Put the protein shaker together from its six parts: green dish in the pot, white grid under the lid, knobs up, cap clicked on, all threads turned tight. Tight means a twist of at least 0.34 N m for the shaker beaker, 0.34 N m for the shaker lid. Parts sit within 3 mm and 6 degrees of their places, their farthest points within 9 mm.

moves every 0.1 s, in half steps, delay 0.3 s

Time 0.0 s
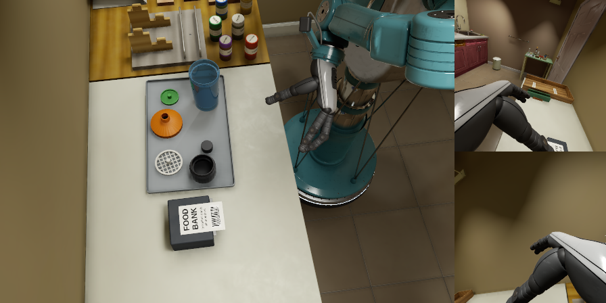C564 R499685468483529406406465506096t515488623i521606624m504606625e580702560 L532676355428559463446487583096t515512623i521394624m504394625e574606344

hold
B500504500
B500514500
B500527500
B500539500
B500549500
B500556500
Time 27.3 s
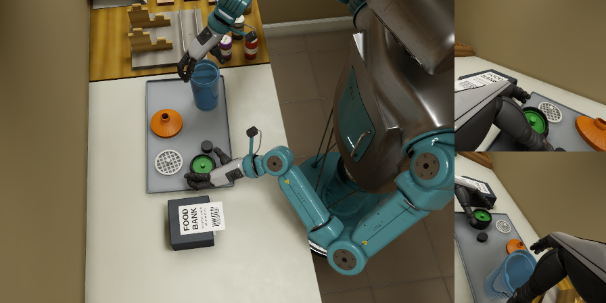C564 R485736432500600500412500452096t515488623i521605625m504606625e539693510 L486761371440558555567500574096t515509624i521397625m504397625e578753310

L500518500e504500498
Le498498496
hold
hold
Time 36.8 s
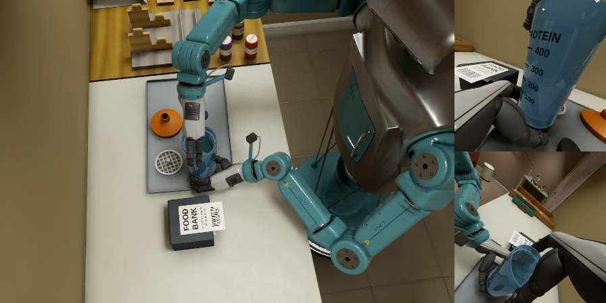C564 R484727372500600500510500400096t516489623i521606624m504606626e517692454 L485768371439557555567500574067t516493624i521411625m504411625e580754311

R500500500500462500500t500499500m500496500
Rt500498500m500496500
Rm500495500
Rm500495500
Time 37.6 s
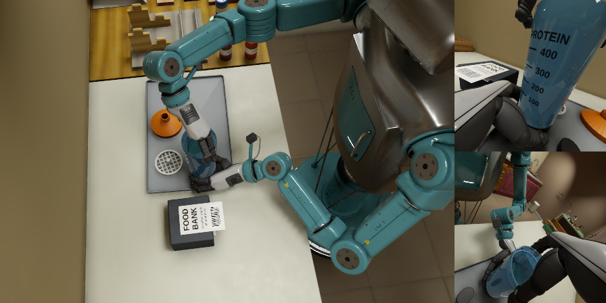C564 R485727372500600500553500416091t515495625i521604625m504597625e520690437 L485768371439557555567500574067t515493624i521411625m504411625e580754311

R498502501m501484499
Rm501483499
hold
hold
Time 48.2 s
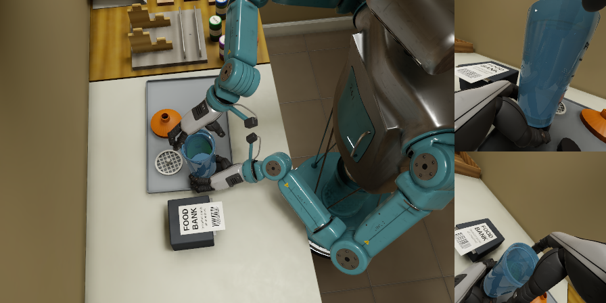C564 R484724372500600500405500470096t515488623i518605624m505606625e519675453 L485768371439557555567501574066t520493624i522412625m504412626e580755311

Lt501456490
R500500500
hold
hold
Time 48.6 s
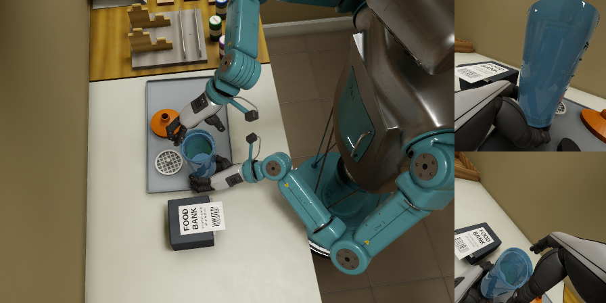C564 R484719372500600500405500470096t515488623i521602625m505606625e519674453 L485768371439557555567501574066t519493624i521412625m504411626e580755311

Rm499493500 Lt501456490
Ri498503499m499473495
Ri496503499m500449476
Ri495503499m502447455
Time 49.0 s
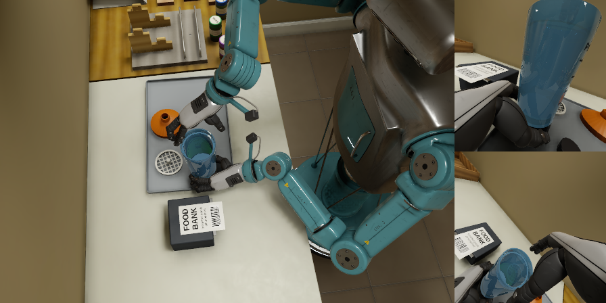C564 R485719372500600500405500470096t515488623i521602625m504605625e519674453 L485768371439557555567500574066t518493624i521412625m504411626e580755311

Rm503467460
hold
Rm500497492
Rm500499494 Lt501456490m501515498
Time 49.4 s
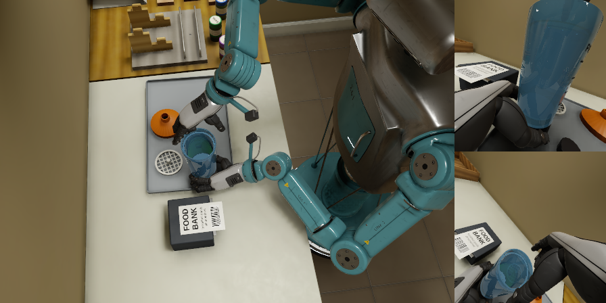C564 R485719372500600500405500470072t515488623i516604624m506546586e519674453 L485768371439557555567500574066t517493624i521412625m504411626e580755311

Rm500500495
hold
R499500498
hold
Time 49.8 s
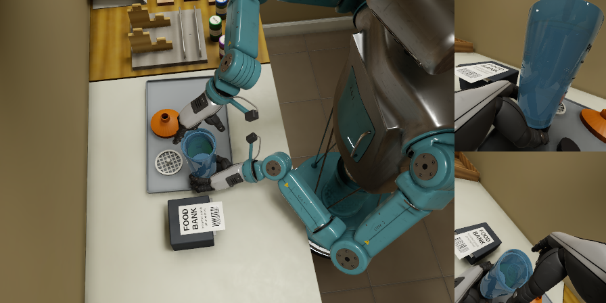C564 R485719372500600500405500470071t515488623i515604624m506543575e519674453 L486768371439557555567500574066t516493624i521413625m505411626e580755311

Rt500505501i500498501
R499492507497502499500t500511501i500492501
R500482518492502497500t500516501i500488501
R497482539487504495500t500513500i500488500
R493490559481504493500t500512500i500489500e502506583
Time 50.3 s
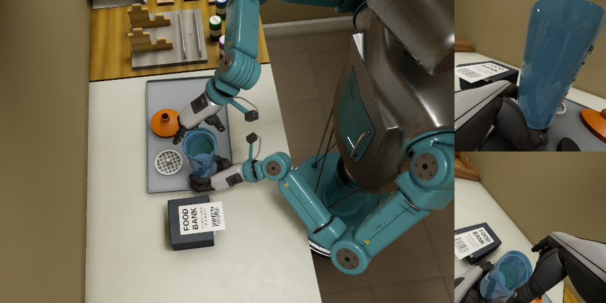C564 R485719372500600500405500470067t515491624i515602625m506544574e519674453 L486768371439557555567500574066t515493624i521413625m505411626e580755311

R488506572479506492500t500513500i500489500
R484520574477506493500t500514500i500489500
R478534566477506493500t500512500i500489500
R472544553480506494500t500510500i500488500
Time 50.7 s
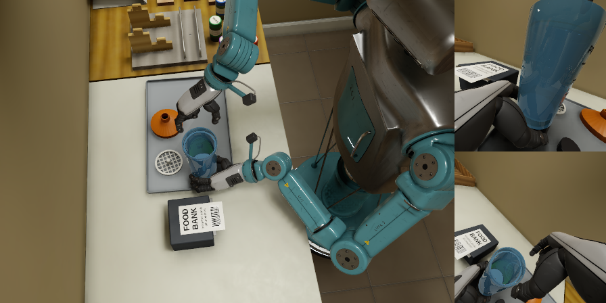C564 R484716381503599489404500472043t515508624i516587626m506544574e520675469 L486768371439557555567500574066t515493624i521413625m505411626e580755311

R466552536480506494500t500508500i500488500
R463560520478506495500t500507500i500494500
R457568503475506494500t500502500i500496500e505550515 Lt505456490
R454572487473506495500i500497500e500552500
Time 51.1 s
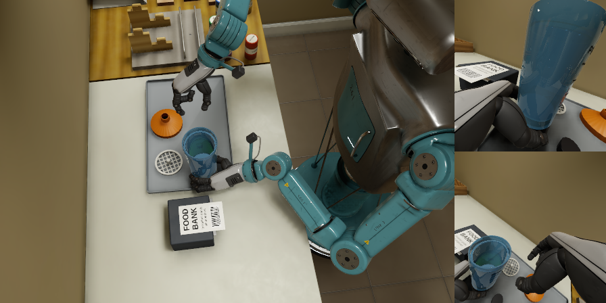C564 R479723394506596472403500477021t515522624i516573626m506544574e522685484 L486768371439557555567500574066t515493624i521413625m505411626e580755311

R455574475473506495500t501506499i501490498m500500499e498560486
R457578465473508495500t500501500i499499500m500499500e497566475
R460576459471508496500t500501500i499502500m500500501e498562468
R464576457470508497500m500500501e499562465
